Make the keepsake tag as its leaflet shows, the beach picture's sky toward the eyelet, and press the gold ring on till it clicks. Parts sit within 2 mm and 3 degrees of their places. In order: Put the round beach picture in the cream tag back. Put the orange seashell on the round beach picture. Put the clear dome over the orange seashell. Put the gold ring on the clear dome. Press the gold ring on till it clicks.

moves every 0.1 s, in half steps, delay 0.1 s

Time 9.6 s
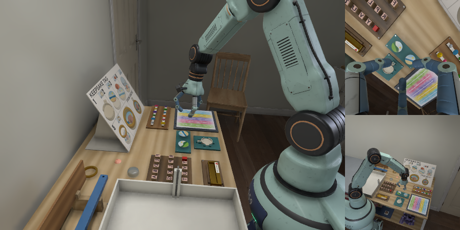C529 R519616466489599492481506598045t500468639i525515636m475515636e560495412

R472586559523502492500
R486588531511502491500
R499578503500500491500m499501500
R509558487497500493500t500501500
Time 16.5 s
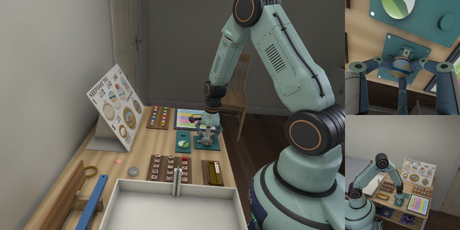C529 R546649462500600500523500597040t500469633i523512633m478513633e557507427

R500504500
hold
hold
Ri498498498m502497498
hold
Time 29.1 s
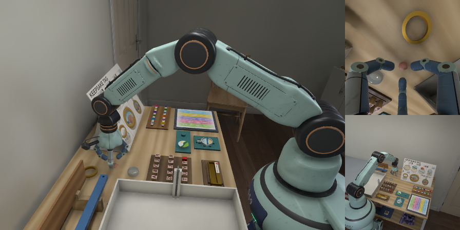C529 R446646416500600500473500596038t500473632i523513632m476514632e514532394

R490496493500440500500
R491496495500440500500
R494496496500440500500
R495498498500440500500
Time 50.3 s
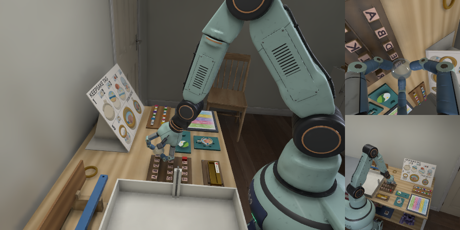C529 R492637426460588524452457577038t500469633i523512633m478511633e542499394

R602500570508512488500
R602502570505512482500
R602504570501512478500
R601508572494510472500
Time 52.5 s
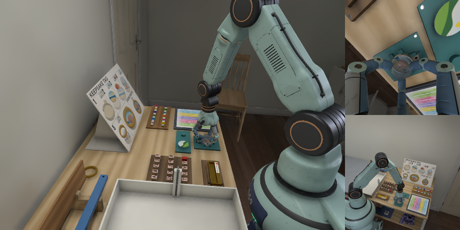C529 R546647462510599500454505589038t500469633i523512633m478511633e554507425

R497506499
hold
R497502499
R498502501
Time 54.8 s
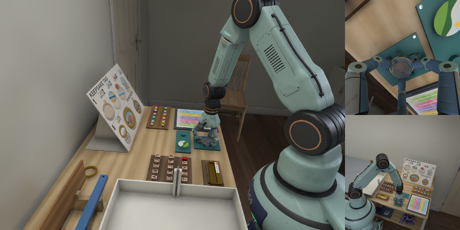C529 R545649462501600500454500589048t500466636i528514634m473514634e556507427

R488458492t500495505
R469452486501498502500t500501500i501502502m499502502
R438460471501496502500
R411472459500494500500
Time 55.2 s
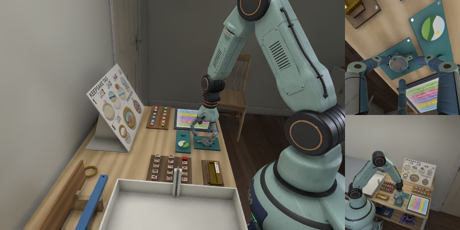C529 R540640460500600501453499588066t500460643i535520642m464520643e558501421

R395480454500494500500
R392486451498494501500
R393490450499494503500
R392492451499494503500
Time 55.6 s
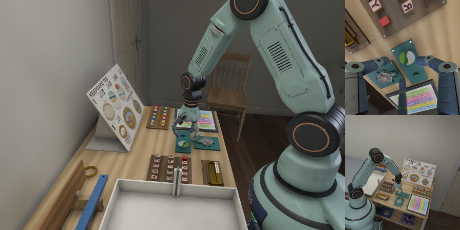C529 R518636450500600501449499586065t500460642i535520642m465520643e550500411

R389494450498492501500
R392498451498492501500
R389498450499494503500
R392498451499494503500
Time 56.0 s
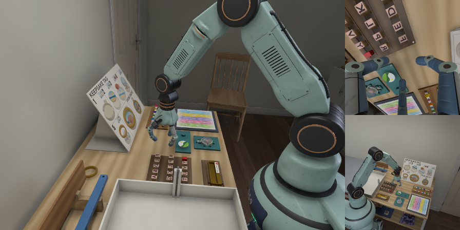C529 R493634439500600501445500583065t500460642i535520642m465520643e540504405

R393500450498492501500
R392502451498492501500
R392504451499494503500
R389504450499494503500
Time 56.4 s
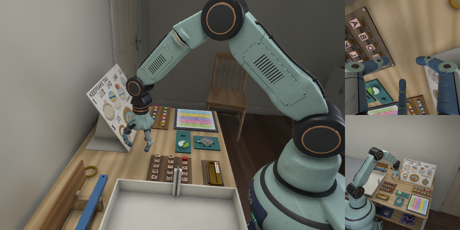C529 R470634428500600500441500580065t500460642i535520642m465520643e529512400

R389506450499494503500
R392508453500494500500
R395510454500492500500
R400514454499492503500
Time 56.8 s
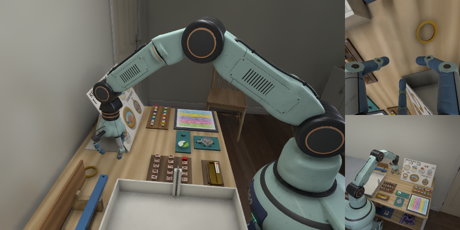C529 R446636417501600500437500578065t500460642i535520642m465520643e518525395

R410518458
R425520466499496503500
R453526480
R478530490501498502500
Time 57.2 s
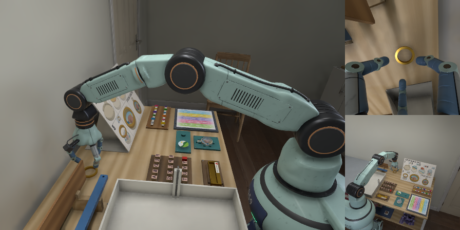C529 R428640409500600500434500575065t500460642i535520642m465520643e508544391

R490520498
hold
hold
hold
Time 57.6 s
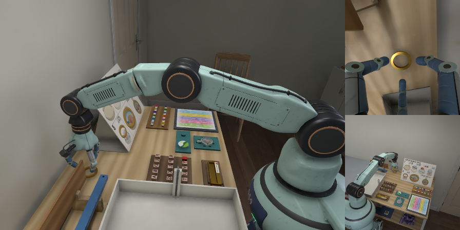C529 R426643408500600500434500575065t500460642i535520642m465520643e506551390

hold
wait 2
R503510501
R504520500
R504526500
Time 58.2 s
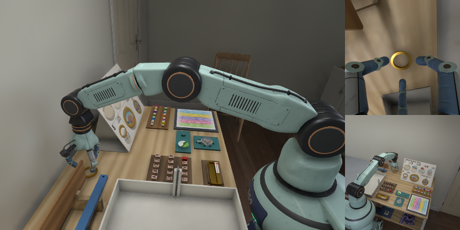C529 R426644408500600500434500575065t500460642i535520642m465520643e506550390

R504526500
R503524501
R500522500
R500518500
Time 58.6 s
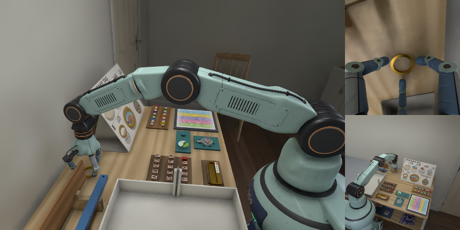C529 R427650408500600500434500575065t500460642i535520642m465520643e505553390

R500512500
hold
hold
hold
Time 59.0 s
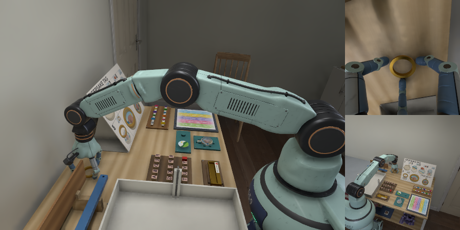C529 R427652408500600500434500575065t500460642i535520642m465520642e505554390

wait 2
R500506500t500506497i489494490m510494490
R500508500t500512490
R498508501t500511493i498499499m502499499
Rt500504499i501500504m499500504
Rt500500502i500499503m501499503
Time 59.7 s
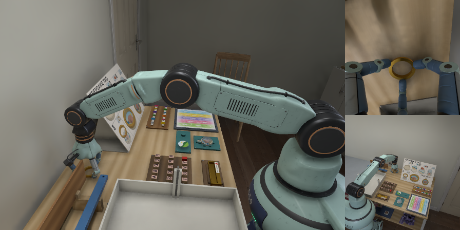C529 R427653408500600500434500575052t500465637i528517635m471517635e505555390

Ri496497500m504497500
Rt500499501
hold
Ri496499499
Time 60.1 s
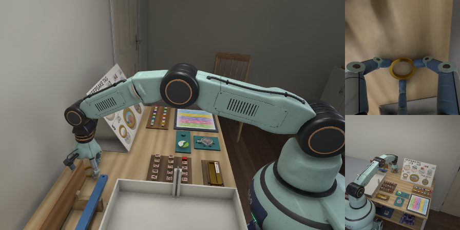C529 R427653408500600500434499575054t500465639i530517639m470518639e505555390

hold
R502500499m504499499
R502486499
R500466500
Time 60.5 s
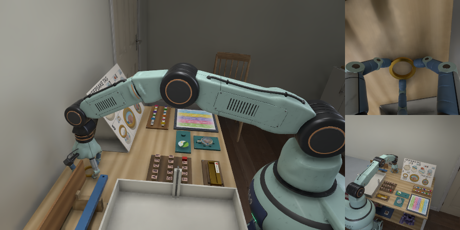C529 R427652408500600500434500575055t500464639i530518639m470518639e505555390

R500442500t500501500
R504430500501500502500
R522438510503502512500
R544454519508504523500m505499499
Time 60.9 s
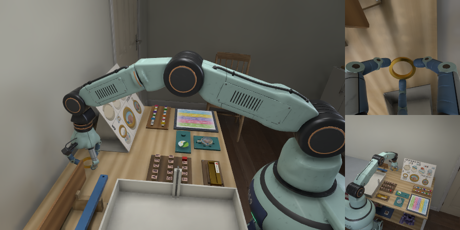C529 R427640408497600501434498575055t500464640i530518639m470518639e507546390

R567470526512504530500
R586484533512504536500
R600494540513506538500
R611498546514506535500
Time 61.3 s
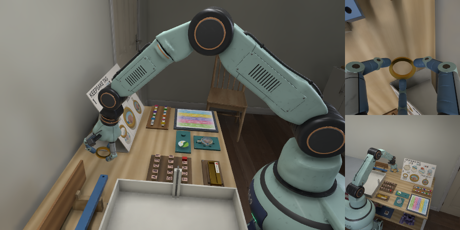C529 R442634415473596510440475576055t500464640i530517639m470518639e520519390

R612502548513508527500i496500499
R612502548511508519500
R612502548512508512500
R613502554510508502500i496499499
